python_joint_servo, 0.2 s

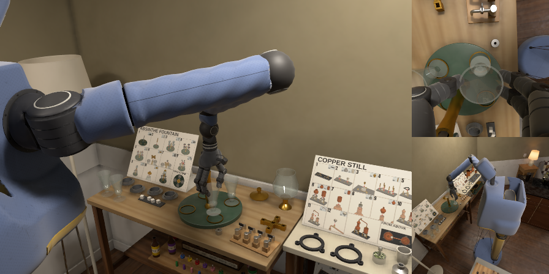R joints 104 54 -125 112 -65 -1 -10, 671 -380 174, 0 0 -100, -91 42 0, 58, tips 0 -40 176, 15 39 178, -15 40 178. Torso joints 905. Base. Camera -540 -864 891, 87 36 -35, 36 -93 -6
arm.servo_j([1.817, 0.946, -2.180, 1.954, -1.142, -0.017, -0.176])
arm.gripper.move(0.058)
arm.move_thumb(0.000, -0.040, 0.176)
arm.move_index(0.015, 0.039, 0.178)
arm.move_middle(-0.015, 0.040, 0.178)
torso.move(0.905)
base.move(0.000, 0.000, 0.000)

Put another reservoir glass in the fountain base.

arm.servo_j([1.808, 0.946, -2.182, 1.951, -1.137, -0.029, -0.179])
arm.gripper.move(0.043)
arm.move_thumb(0.000, -0.029, 0.174)
arm.move_index(0.015, 0.029, 0.176)
arm.move_middle(-0.015, 0.031, 0.177)
